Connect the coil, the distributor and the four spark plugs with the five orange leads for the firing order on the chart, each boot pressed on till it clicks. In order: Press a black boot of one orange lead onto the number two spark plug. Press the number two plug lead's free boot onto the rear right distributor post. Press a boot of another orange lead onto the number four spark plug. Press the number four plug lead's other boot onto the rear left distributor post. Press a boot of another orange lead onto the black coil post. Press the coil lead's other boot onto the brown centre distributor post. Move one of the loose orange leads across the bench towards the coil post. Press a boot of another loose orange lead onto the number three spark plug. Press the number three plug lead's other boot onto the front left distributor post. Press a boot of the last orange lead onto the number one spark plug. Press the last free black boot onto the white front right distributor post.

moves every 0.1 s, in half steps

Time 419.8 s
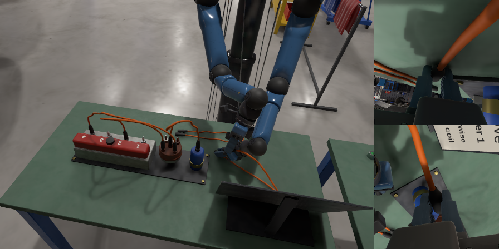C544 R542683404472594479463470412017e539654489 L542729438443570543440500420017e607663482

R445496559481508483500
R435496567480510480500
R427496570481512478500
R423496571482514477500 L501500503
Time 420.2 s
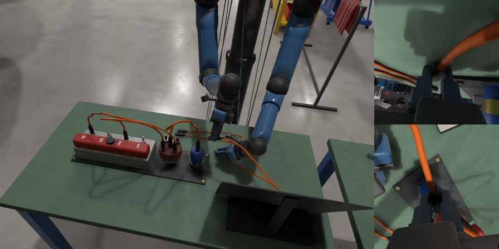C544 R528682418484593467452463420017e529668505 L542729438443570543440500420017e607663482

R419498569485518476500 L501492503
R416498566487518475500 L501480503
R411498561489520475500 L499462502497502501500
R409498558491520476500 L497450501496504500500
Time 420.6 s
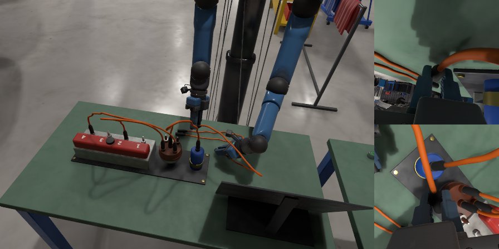C544 R509681433496591458435466432017e519675521 L542724438443571542440499420017e607664484

R408498555491520476500 L490442502489508500500
R407500553491522476500 L483438503484514502500
R404502549493522477500 L478444505475520502500
R403502547493520477500 L472452505468526503500
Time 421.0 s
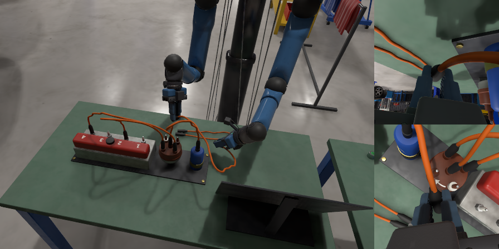C544 R488681444506588452420476446017e513677530 L538712439447576538432489428017e606666487

R400504543493520477500 L467458505463530503500
R399504540490522478500 L463462505460532502500
R397504535487522479500 L462464507460534502500
R395504530487522481500 L463466505460536502500
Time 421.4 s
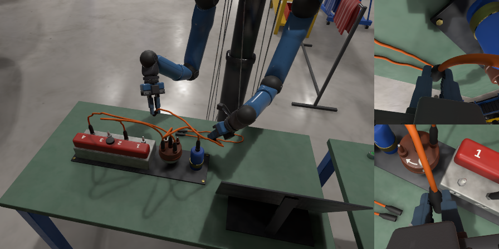C544 R466682453513582444409488461017e506677533 L531703440454585526417470453017e602666490

R393504525481524483500 L463466505460536502500
R391506519478526486500 L463466505460534502500
R388506511477528488500 L463468505460534502500
R389506503474528489500 L463470505462534501500
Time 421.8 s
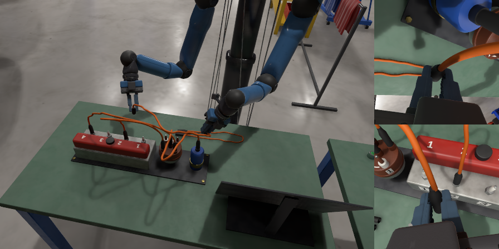C544 R441683457511570430402495480017e498675535 L522696441459590510409460489017e597666493

R395508490473526492500 L463470505461534500500
R405510477472522494500 L463470505461534500500
R425514467474518495500 L463472505461534500500
R444516458475514498500 L463474505461534500500
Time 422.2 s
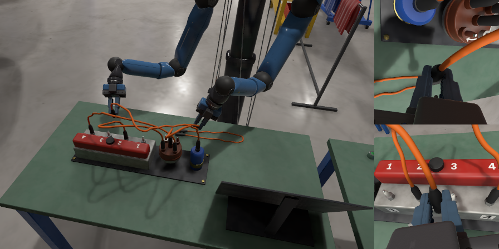C544 R420686452502554416400500497017e490672535 L514689442460591493411462525017e592665496

R466522454480508500500 L463474505460534497500
R484526458485502500500 L461474504460532497500
R494526469491500500500 L461472504461532498500
R501524483496500500500 L461474504461532498500
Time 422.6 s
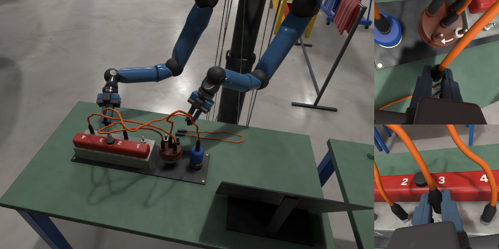C544 R415691444500543410400500500017e487671532 L505684443458588477421477557017e588665500

R503518493 L461480498461528498500
R503512497 L465484489462524501500
L472492474467520505500
L478504462474514508500
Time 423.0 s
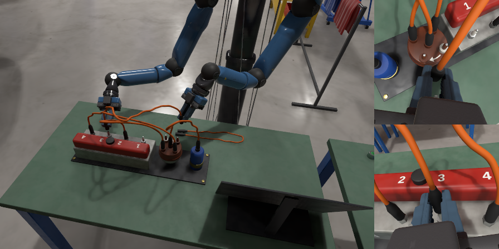C544 R415694443500542409400500501017e487671532 L497680440452579462434496575017e587665503

L484516458483506510500
L489524460487502510500
L495526472492500508500
L498526484498500505500
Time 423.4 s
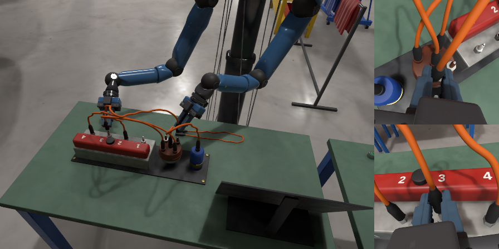C544 R415694443500543410400500501017e487671532 L494685431446572455436500577017e588666502

R499498502 L501520494498500504500
L503512499
hold
hold
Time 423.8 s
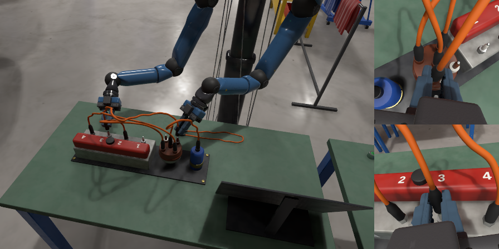C544 R415694443500543410400500500017e487671532 L494688431445570455436500577017e590666502

L500500500
hold
hold
hold
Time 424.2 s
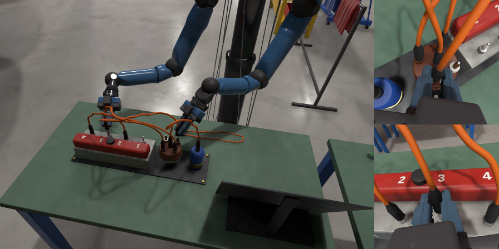C544 R415694443500543410400500501017e487671532 L494688431445570455436500577017e589666502

hold
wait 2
R500504500 L500502500
R500508500 L500506500501500498500
R502512501502502501500 L502512501503500497500
